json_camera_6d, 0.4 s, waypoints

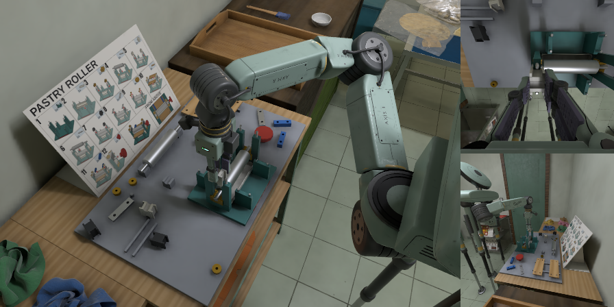R -30 39 824, 0 63 77, 47 -68 56, 23. Camera 845, 0 -63 -77
{"arm": {"position": [-0.030, 0.039, 0.824], "rotation": [-0.884, -0.363, 0.293, 0.467, -0.684, 0.560], "gripper": 0.023}}

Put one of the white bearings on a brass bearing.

{"arm": {"position": [-0.030, 0.048, 0.835], "rotation": [-0.884, -0.363, 0.294, 0.467, -0.684, 0.561], "gripper": 0.013}}
